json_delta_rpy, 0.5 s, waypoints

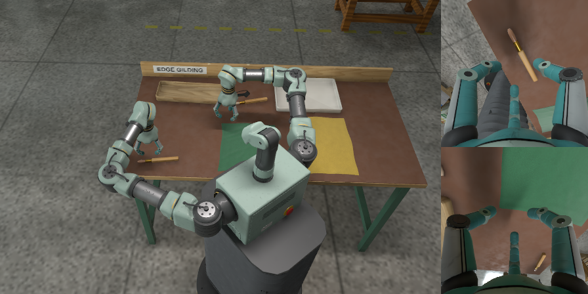R 522 -251 108, 0 1 -100, -55 84 1, 58, tips 0 -43 147, 30 17 147, -29 17 147. L 548 162 125, 8 2 -100, 85 -52 6, 59, tips 0 44 147, 29 -17 147, -30 -17 147. Base. Camera -447 547 1360, 51 -40 -77, -61 -79 1

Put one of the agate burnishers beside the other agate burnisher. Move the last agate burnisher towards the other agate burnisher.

{"right": {"position": {"x": 36.1, "y": -135.2, "z": -24.7}, "rotation": {"roll": -0.1, "pitch": -0.3, "yaw": 17.4}, "grip": 0.34, "thumb": {"thumb_x": 0.0, "thumb_y": 11.1, "thumb_z": 0.0}, "index": {"index_x": -2.2, "index_y": -0.6, "index_z": 0.0}, "middle": {"middle_x": 2.2, "middle_y": -0.6, "middle_z": 0.0}}, "left": {"position": {"x": -1.4, "y": -42.6, "z": -57.1}, "rotation": {"roll": -1.2, "pitch": 4.3, "yaw": 0.3}, "grip": 0.33, "thumb": {"thumb_x": 0.0, "thumb_y": -12.7, "thumb_z": -0.5}, "index": {"index_x": -2.2, "index_y": 1.6, "index_z": 0.0}, "middle": {"middle_x": 2.2, "middle_y": 1.6, "middle_z": 0.0}}, "base": {"forward": 0.0, "left": 0.1, "turn_left": 0.0}}
